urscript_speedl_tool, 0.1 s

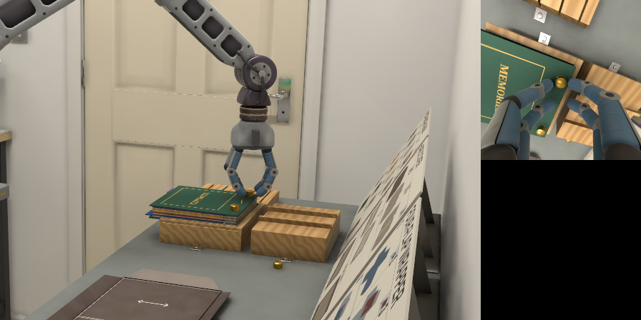R 36 387 1540, 0 100 0, 99 0 12, 22, tips 18 -19 147, 18 19 146, -18 18 146, -18 -18 146. Camera 1304, 1 21 98, 100 -4 0

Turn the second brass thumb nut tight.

speedl(in_tool([0.002, 0.040, 0.004, -0.01, 0.01, -2.20]), a=5)
rq_move(210)
set_thumb([0.000, 0.000, 0.000])
set_index([0.000, 0.000, 0.000])
set_middle([0.000, 0.000, 0.000])
set_ring([0.000, 0.000, 0.000])
